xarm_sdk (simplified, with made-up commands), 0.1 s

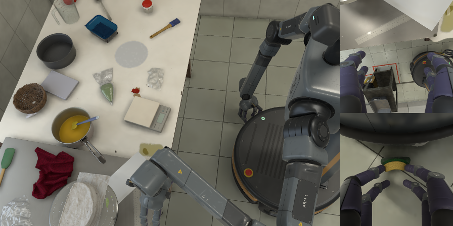R 254 -260 45, -28 26 -92, 69 72 0, 48, tips 22 -37 176, 22 30 176, -22 27 175, -22 -27 175. L 462 544 804, 0 0 -100, 0 -100 0, 151, tips 22 88 176, 22 -88 176, -22 -88 176, -22 88 176. Camera 230 742 1952, 24 -41 -88, -93 -34 -10
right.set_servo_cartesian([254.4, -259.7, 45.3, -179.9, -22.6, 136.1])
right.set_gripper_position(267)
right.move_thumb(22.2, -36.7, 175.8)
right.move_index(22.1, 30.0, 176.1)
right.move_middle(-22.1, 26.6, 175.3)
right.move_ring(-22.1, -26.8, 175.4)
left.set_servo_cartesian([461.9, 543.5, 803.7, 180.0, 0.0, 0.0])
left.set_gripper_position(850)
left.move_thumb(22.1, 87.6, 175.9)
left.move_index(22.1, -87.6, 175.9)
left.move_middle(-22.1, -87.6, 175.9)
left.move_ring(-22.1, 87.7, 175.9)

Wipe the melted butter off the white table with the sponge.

right.set_servo_cartesian([265.0, -269.4, 40.7, -180.1, -17.1, 136.2])
right.set_gripper_position(179)
right.move_thumb(22.1, -34.0, 175.9)
right.move_index(22.1, 25.7, 175.2)
right.move_middle(-22.1, 26.9, 175.3)
right.move_ring(-22.1, -27.1, 175.4)
left.set_servo_cartesian([462.0, 543.4, 803.7, 180.0, 0.0, 0.0])
